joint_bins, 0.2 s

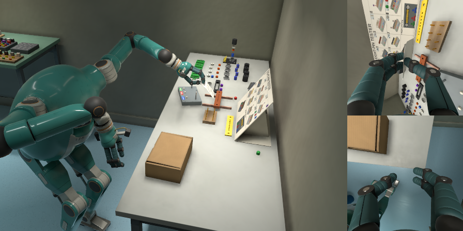R joints 127 88 -74 115 -72 83 -56, 496 -216 183, 21 18 -96, 40 -91 -9, 34, tips 0 -27 145, 12 25 146, -12 24 147. L joints 127 129 -94 130 -127 52 -116, 518 496 199, 81 26 -52, -50 -15 -85, 0, tips 0 5 144, 12 -7 146, -12 -7 146. Torso joints 352. Base. Camera 1056 -942 943, -37 76 -53, 89 45 3

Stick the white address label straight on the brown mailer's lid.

133 96 118 99 130 128 137 51 128 130 128 128 125 128 128 126 128 128 107 134 145 115 154 160 0 128 128 128 128 128 128 128 128 128 128 128 128 128
